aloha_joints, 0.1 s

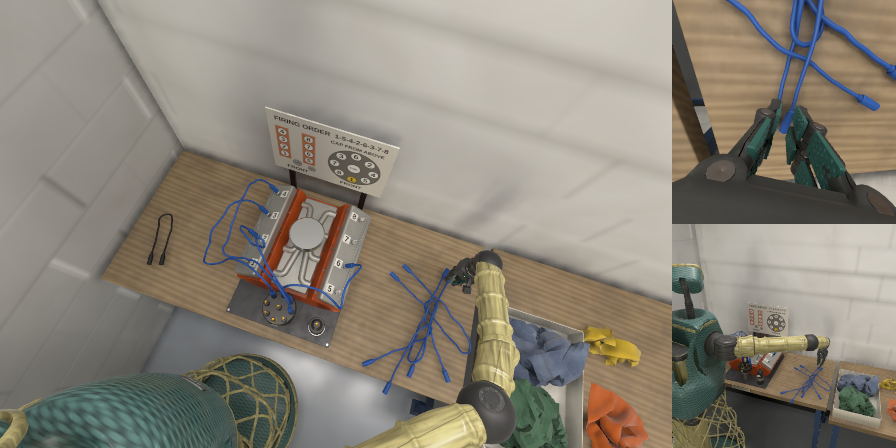R joints 84 47 63 57 -69 -61 12, 880 -543 86, 2 9 -100, 14 99 10, 17. Torso joints 816. Base. Camera 349 -223 1303, 38 14 -91, 46 -88 6
[1.474, 0.823, 1.106, 0.990, -1.211, -1.061, 0.213, 0.15, 0.816, 0.000, 0.000, 0.000]

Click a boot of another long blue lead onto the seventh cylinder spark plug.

[1.477, 0.806, 1.058, 1.033, -1.270, -1.027, 0.235, 0.13, 0.815, 0.000, 0.000, 0.000]
